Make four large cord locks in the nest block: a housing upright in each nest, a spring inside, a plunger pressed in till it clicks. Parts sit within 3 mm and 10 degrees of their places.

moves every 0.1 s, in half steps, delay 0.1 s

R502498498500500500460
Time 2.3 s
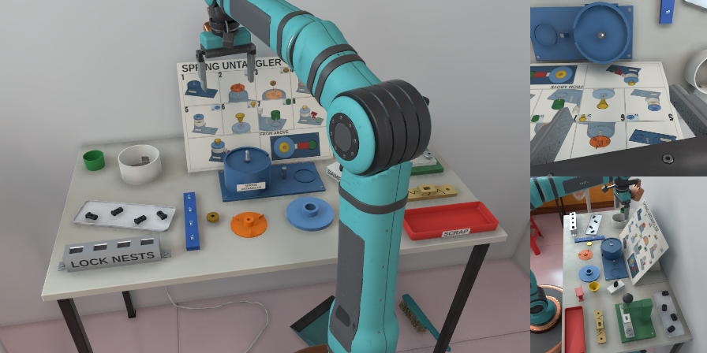C537 R476624517500600500407500462110

R514500506502500502460
R534506516504498502460
R564512532508496504460
R594518548512496506471
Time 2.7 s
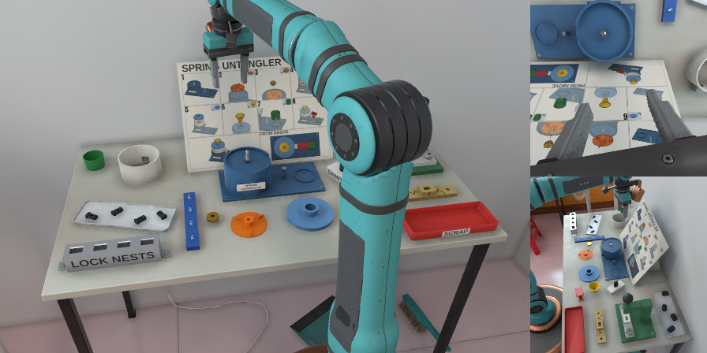C537 R478624518499600501408500462052

R622522562516494508500
R640526572520494510500
R652528576522494510500
R658528580524492510500
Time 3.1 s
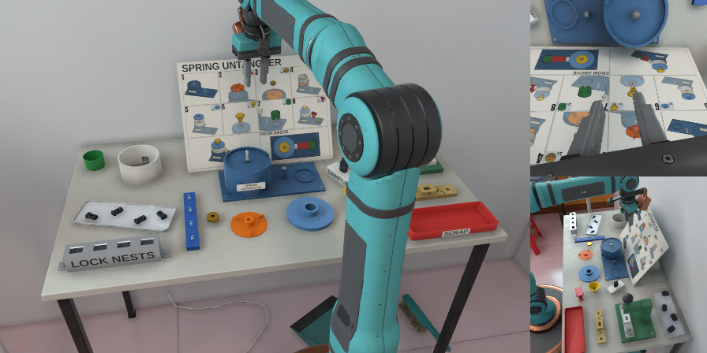C537 R498629529494599510409498459033

R660528580524492510500
R662526580524492512500
R662522578526492514500
R664516576528492514500
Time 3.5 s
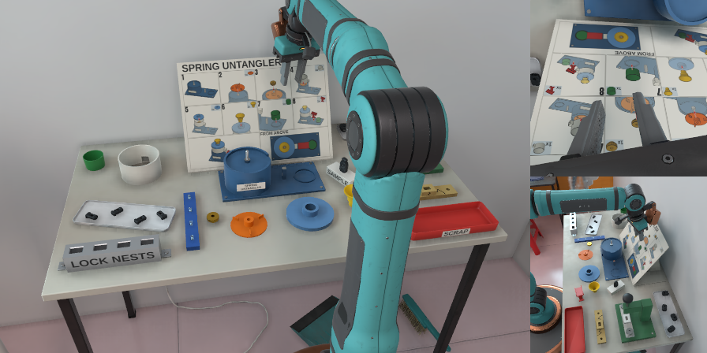C537 R522633541487597521411497454033

R664512576532490516500
R664512576534490516500
R660520578532490518500
R656532582530490516500
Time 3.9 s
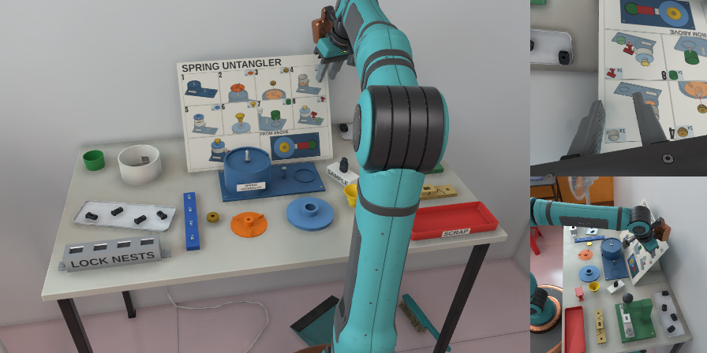C537 R543635552478592533413497450033

R652544582526490516500
R648556582524490514500
R646562578522490512500
R646568572522490512500
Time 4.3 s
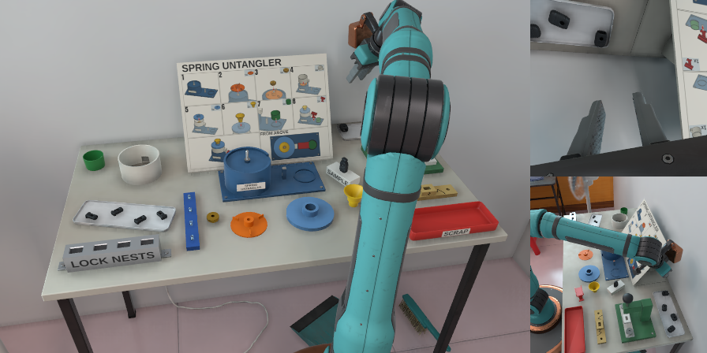C537 R568643566467583544417497444033

R646574564522490512500
R646580556522490514500
R640590540522494512500
R632602522522498512500
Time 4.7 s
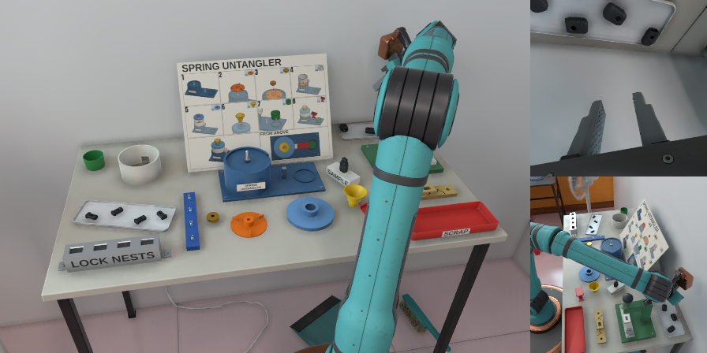C537 R588653574460577550420497440033

R614608498520502510500
R594608474518506508500
R572592460514508506500
R552574458512508504500
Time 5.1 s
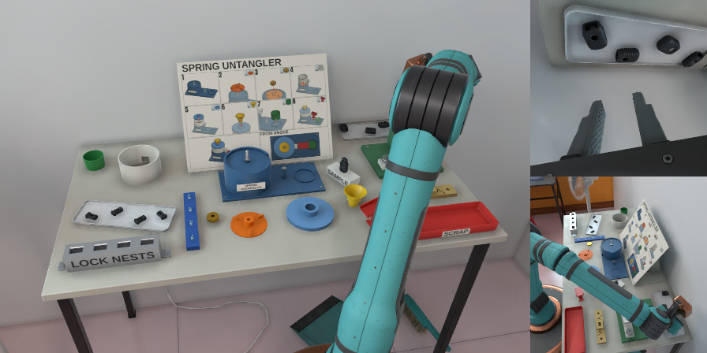C537 R605670575456569558420499440033

R534550468
R518528480504504500500
hold
R502502494500502500500
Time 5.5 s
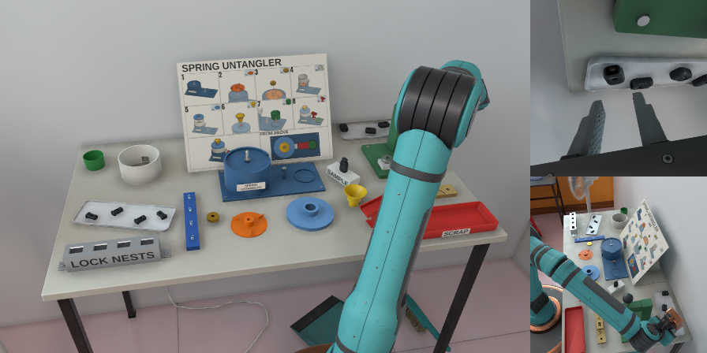C537 R610678570457565562418500443033

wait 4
R498496498
R498494496
R498492496
hold
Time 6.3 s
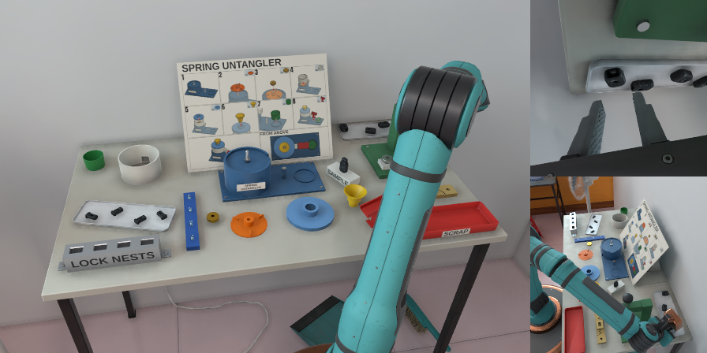C537 R610678570457565562418500443033

hold
hold
R498500500
R496508502
R494520506
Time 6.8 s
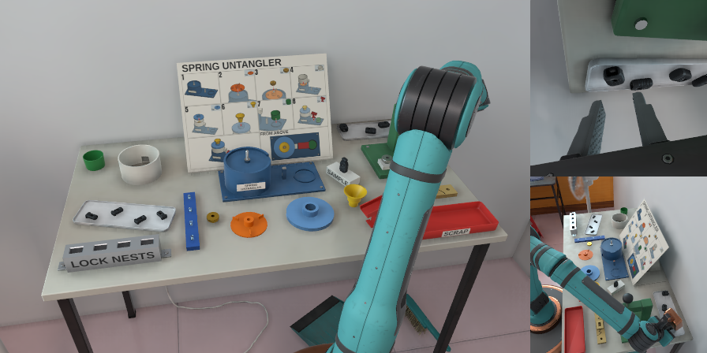C537 R610678570457565562418500443033

R494530508
R494534508
R494530504
R496524502
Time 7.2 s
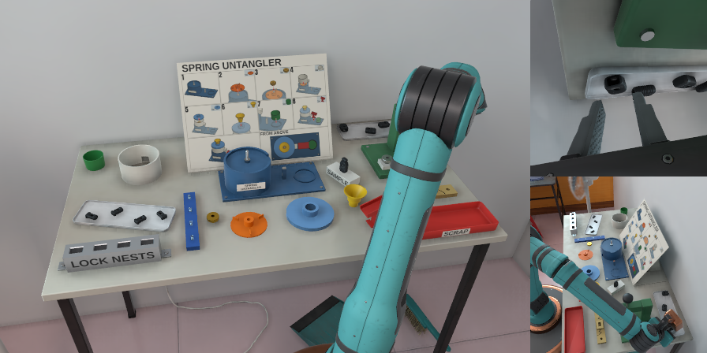C537 R610683571457566562418500443033

hold
hold
hold
hold
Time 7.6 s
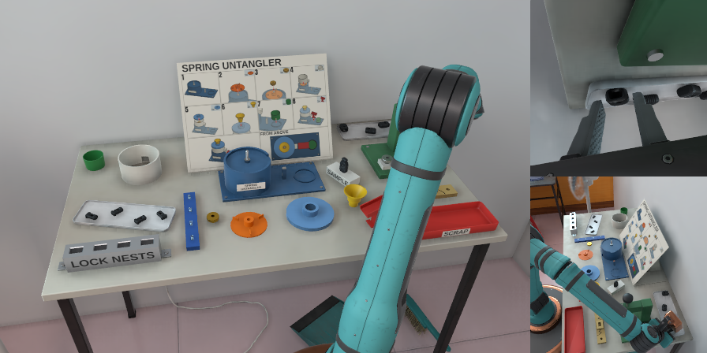C537 R609685572457565562418500443033

R498498498500500498495
hold
R500498498500500500495
hold
R500498498500500500495
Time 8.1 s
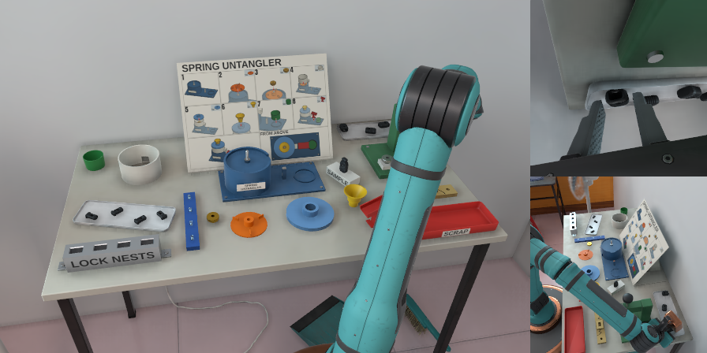C537 R609685572457566562418500443028

hold
hold
R498496498500500500495
hold
